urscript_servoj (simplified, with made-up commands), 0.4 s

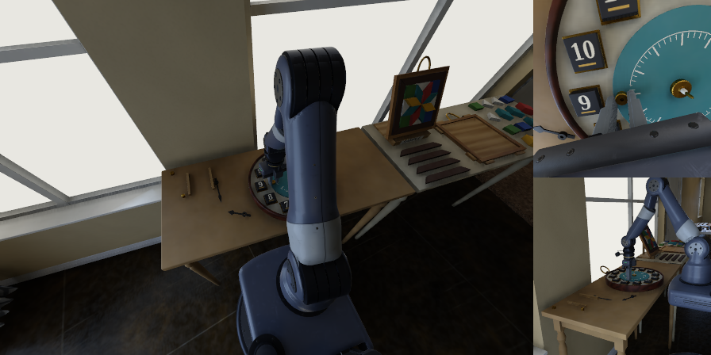R joints 6 42 102 0 36 167, 452 -41 52, 0 0 -100, 11 -99 0, 18. Torso joints 516. Base. Camera 10 131 734, 56 -18 -81, -30 -95 0
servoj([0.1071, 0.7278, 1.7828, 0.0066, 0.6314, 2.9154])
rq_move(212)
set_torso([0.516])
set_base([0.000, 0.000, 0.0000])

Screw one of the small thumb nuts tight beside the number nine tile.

servoj([0.1074, 0.7268, 1.7808, 0.0091, 0.6355, 2.9032])
rq_move(178)
set_base([0.000, 0.000, -0.0006])
